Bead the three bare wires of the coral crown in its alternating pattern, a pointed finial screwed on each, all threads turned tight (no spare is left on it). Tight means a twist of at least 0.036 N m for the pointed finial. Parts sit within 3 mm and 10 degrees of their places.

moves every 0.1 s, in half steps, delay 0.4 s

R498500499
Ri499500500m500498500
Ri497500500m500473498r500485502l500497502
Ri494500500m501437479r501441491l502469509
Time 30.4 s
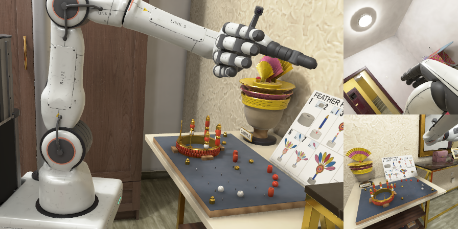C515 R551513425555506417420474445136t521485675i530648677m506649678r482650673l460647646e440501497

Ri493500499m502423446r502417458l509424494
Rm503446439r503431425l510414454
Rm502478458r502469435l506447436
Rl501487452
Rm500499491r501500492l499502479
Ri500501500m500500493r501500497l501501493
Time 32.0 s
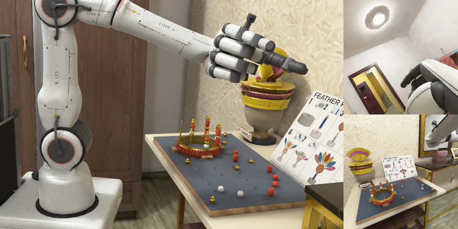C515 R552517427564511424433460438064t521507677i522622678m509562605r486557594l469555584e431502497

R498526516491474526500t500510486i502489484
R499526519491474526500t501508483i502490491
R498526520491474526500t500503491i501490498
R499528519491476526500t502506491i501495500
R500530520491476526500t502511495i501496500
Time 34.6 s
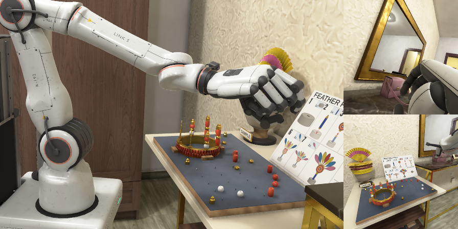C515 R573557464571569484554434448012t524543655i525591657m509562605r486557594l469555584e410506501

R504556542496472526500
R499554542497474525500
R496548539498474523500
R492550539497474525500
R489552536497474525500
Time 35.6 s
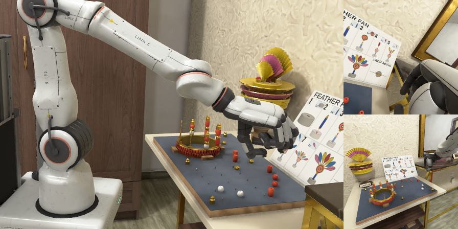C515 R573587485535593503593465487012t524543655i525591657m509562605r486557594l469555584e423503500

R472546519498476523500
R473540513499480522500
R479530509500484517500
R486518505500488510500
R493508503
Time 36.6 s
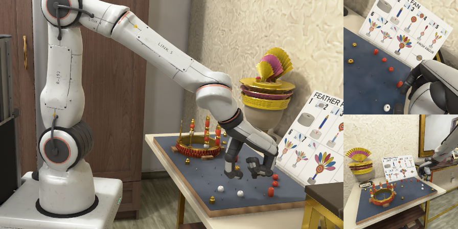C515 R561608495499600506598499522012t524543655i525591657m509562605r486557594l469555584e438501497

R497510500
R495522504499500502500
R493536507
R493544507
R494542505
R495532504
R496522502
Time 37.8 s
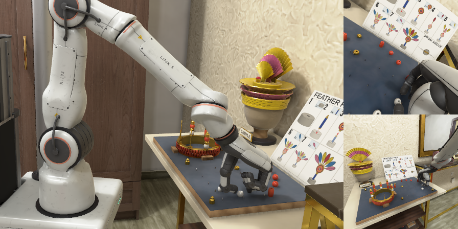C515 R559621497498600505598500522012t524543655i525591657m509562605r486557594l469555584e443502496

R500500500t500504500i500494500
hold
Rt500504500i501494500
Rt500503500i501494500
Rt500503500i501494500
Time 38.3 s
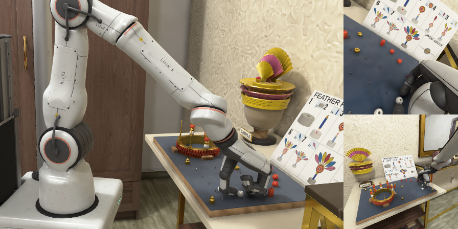C515 R559622497499600505598500522009t524544655i525588657m509562605r486557594l469555584e444502496

Rt500498499i500499499
Rt500501499i500497498m500500499r500501499l501500499
Rt500503498i500496497m500500495r500500496l501501496
Rt500503499r500500496
Rt501504499i501496499m500500495r500500496l501501496
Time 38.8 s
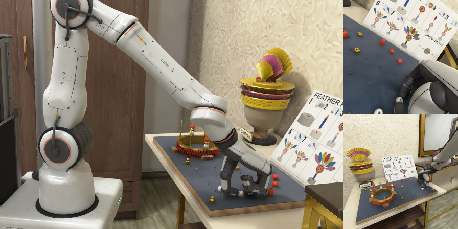C515 R559622497499600505598500522003t524548655i526582658m509562605r486557594l469555584e444502496

Rm500500496r500500496l501501497
Rm500500496r500500496l500501497
Rm500500496r499501496l500501497
R498498499t500504498m500500496r499501496l500501497
R498496499
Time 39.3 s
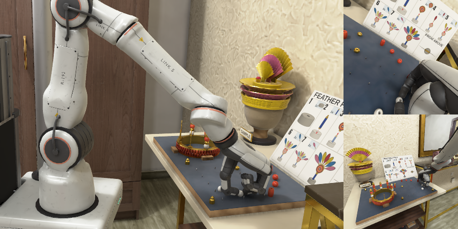C515 R559622497499600505598500522002t525548654i526580656m509562599r486557589l470556580e444502496

R500488500m500501497r500502498l500501498
R499478502
R491472516500496500500
R480472535500490500500t500504499i500496498r499501499
R469468559500482500500
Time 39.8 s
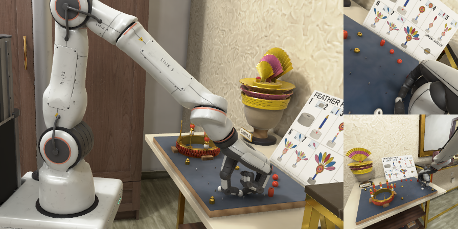C515 R559621497499600505598500522001t525548654i526580657m509562593r486558583l469558575e443502496

R459466577500476500500
R456466584500474500500
R453466589502474501500
R454464590502474501500
R453464592503472502500
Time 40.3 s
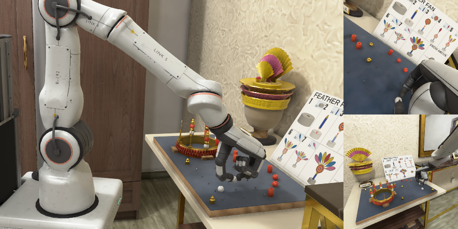C515 R553613509499600504594500533001t524549655i526580657m509563591r485560582l469559574e433501498

R453466589503472502500
R454466588503472502500
R454464590503472502500
R454464590503474502500
R453464592503474502500
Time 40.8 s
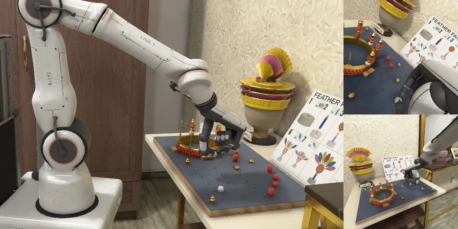C515 R541604533498600503583500555001t524549655i526580657m509563591r485560582l469559574e422503495

R454464590504472501500
R454464590504472501500
R454466588503474502500
R457472580503474502500
R465480569503476502500
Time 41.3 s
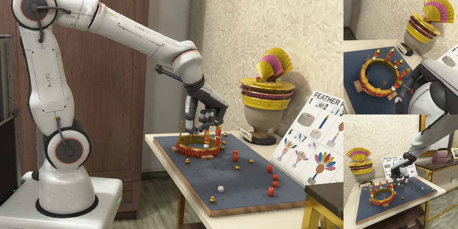C515 R528594558497600502567501575001t524549655i526580657m509563591r485560582l469559574e420503490

R478514548503484502500
R487548525
R493554510
R499538502
R501520498
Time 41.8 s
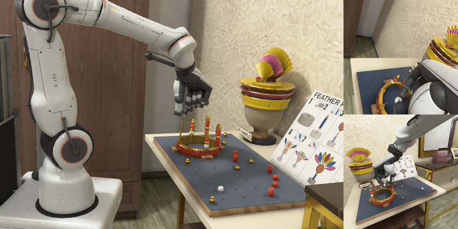C515 R519589577496600501550501587001t524549655i526580657m509563591r485560582l469559574e424503489

hold
hold
hold
hold
hold
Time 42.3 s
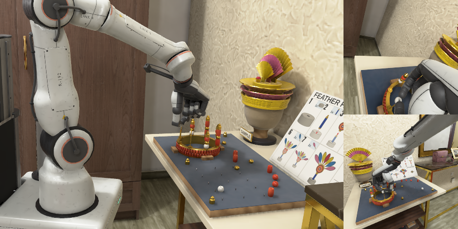C515 R518599579495600502549500587001t524549655i526580657m509563591r485560582l469559574e428502492

hold
R500498497
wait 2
R501506496
R504514495501500498500
R504516495
R501516498
R501516498
R500522497
R500530497
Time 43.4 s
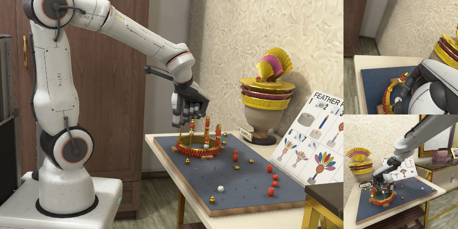C515 R519601579496600503549500587001t524549655i526580657m509563591r485560582l469559574e429502492

R498538499
R498536499
R498528499i500497499
R500514497t500501500i500499500
Rt500499500i500501500
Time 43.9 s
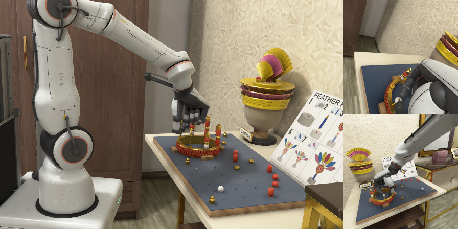C515 R519606579496600503549500587001t524549655i526580657m509563591r485560582l469559574e431502493

Rt500498500i500502500
R498500499t500497500i500503500
Rt500497500i499503500
Rt500496500i499507500m500499506r500499503l501498503
Rt500498500m500500509r500500505l500498505
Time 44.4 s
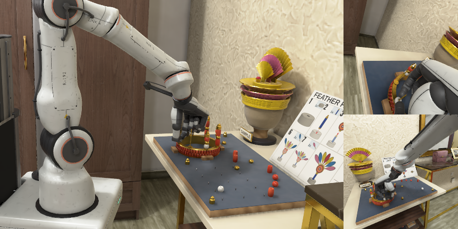C515 R519613579496600503549500587001t524549655i526580657m509563591r485560582l469559574e433501495

Rm500500509r500499505l500500505
Rt500501500m500500507l500500504
Rr500500503
Rm500500503r500500503l501500502
Rm500500502r500500503l501500502
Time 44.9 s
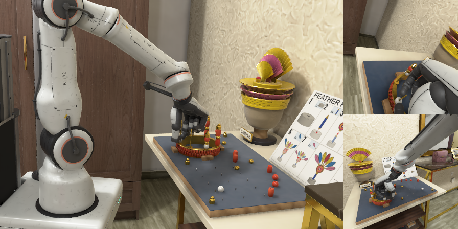C515 R519613579496600503549499587010t524544655i525588657m509562599r485559586l469557578e433501495

Rr500500503
Rl500499502
R500496497r500499502
R500484497l501499501
R500468500t501498500i500502500r500499502l501499501
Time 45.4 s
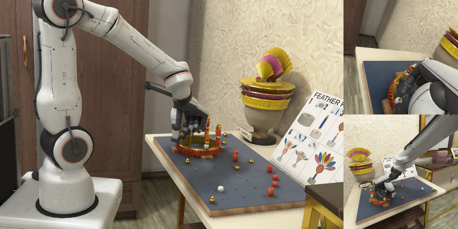C515 R519613579496600503549499587009t524545655i525589657m509561605r486558591l469557582e433501495

R500444500
R501428496t500498500
R513422482
R523434468498498496500
R533462457497494488500
R540490448495488476500
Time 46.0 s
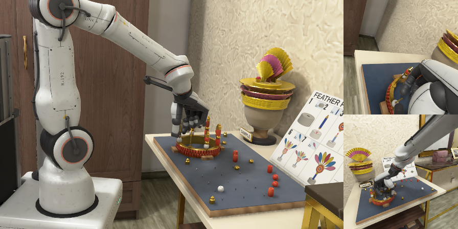C515 R519606579496600503549499587011t525544655i525590657m509562605r486557594l470556585e430502493

R549510436493484473500
R557516425491486471500
R560518420492486470500
R561520419492486470500
R561520419492486470500
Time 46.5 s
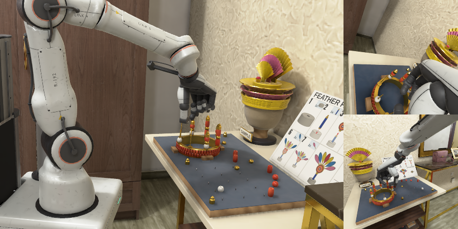C515 R527593568509600501543496590012t524543655i525591657m509562605r486557594l469555585e423503491

R563520417490486470500
R564520418490486470500
R564522418491486469500
R561522419491486469500
R563522417491486469500
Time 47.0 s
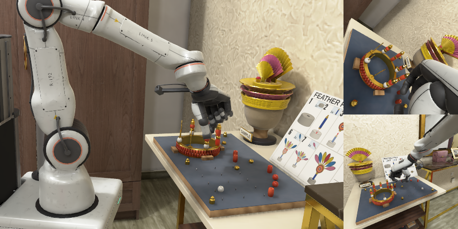C515 R544598549533594498530492595012t524543655i525591657m509562605r486557594l469555585e423502494

R564522418491486471500
R564522418491486471500
R563520420491486469500
R560520420491488469500
R556520427493490473500
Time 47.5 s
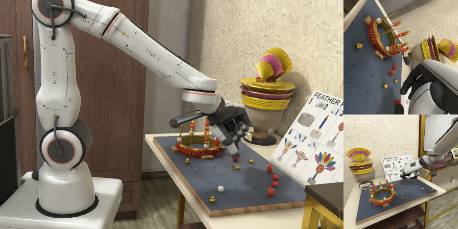C515 R562602527558581498514493599012t524543655i525591657m509562605r486557594l469555585e433501498

R544518443494490478500
R525524469
R508526489
R498516499498502499500
hold
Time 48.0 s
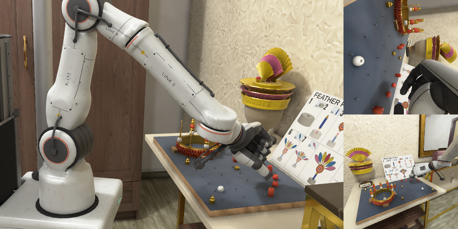C515 R581608504579561502499498600012t524543655i525591657m509562605r486557594l469555585e456504492

hold
hold
hold
hold
R499498502
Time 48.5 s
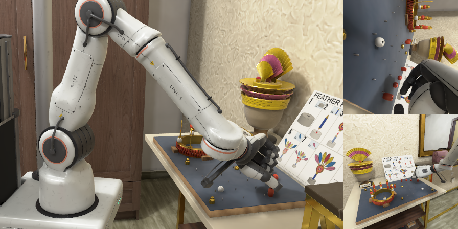C515 R583612501581559502498500600012t524543655i525591657m509562605r486557594l469555585e459505490

hold
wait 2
R497512498498500499500
R498524496
R498528496
R500524497
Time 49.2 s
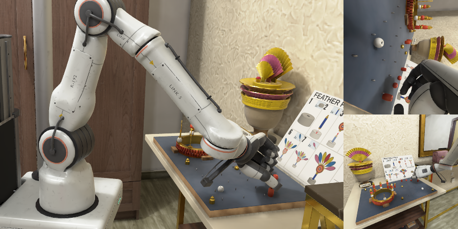C515 R583612501581559502498500600012t524543655i525591657m509562605r486557594l469555585e459504491

R498520499498500499500
R498518499
R498512499
hold
hold
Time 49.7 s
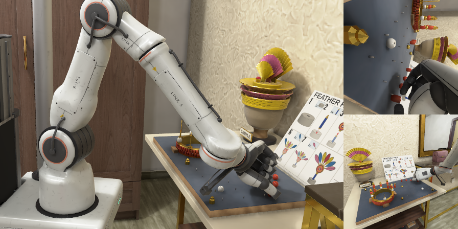C515 R583619501581558501498501600012t524543655i525591657m509562605r486557594l469555585e463506489

Rt500504500i500497500
Rt500506500i500495500
Ri500495500
Ri500494500
Rt500502500i501494500
Ri501494500
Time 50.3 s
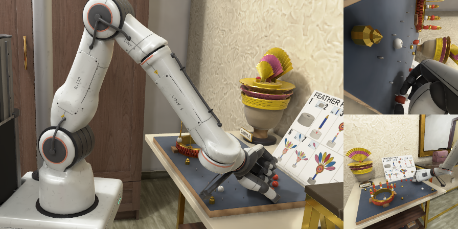C515 R583620501581558501498501600009t524545655i525589657m509562605r486557594l469555585e465506489

Rt500499499i500498498r500500499
Rt501502498i501497497m500500497r500500496l501501497
Rt501505497i501496497m500499495l501501496
Rr500500496
Rt501506498i501495499m500500495r500500496l501501496
